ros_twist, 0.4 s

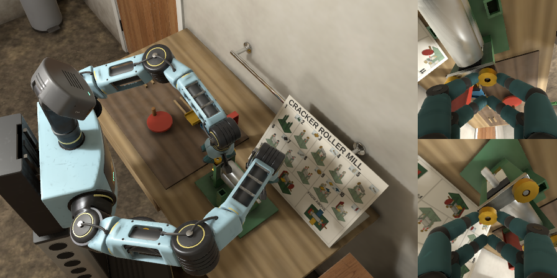R 557 -120 1015, 10 31 -95, -94 33 1, 20, tips 18 -17 131, 19 19 131, -19 6 127, -19 -6 127. L 447 -9 1015, -1 32 -95, -100 -3 0, 20, tips 18 18 131, 19 -18 131, -19 -7 127, -19 6 127. Base. Camera 243 -688 2119, 15 55 -82, 96 -26 -1

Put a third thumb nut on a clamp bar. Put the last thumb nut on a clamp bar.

right_twist: {linear: {x: 0.017, y: -0.024, z: 0.002}, angular: {x: 0.00, y: -0.02, z: -1.98}}
right_gripper: {position: 0.005}
right_thumb: {thumb_x: 0.000, thumb_y: 0.000, thumb_z: 0.000}
right_index: {index_x: 0.000, index_y: 0.000, index_z: 0.000}
right_middle: {middle_x: 0.000, middle_y: 0.000, middle_z: 0.000}
right_ring: {ring_x: 0.000, ring_y: 0.000, ring_z: 0.000}
left_twist: {linear: {x: 0.026, y: -0.013, z: 0.001}, angular: {x: 0.00, y: 0.01, z: -1.98}}
left_gripper: {position: 0.006}
left_thumb: {thumb_x: 0.000, thumb_y: 0.000, thumb_z: 0.000}
left_index: {index_x: 0.000, index_y: 0.000, index_z: 0.000}
left_middle: {middle_x: 0.000, middle_y: 0.000, middle_z: 0.000}
left_ring: {ring_x: 0.000, ring_y: 0.000, ring_z: 0.000}
cmd_vel: {linear: {x: 0.000, y: 0.000}, angular: {z: 0.000}}
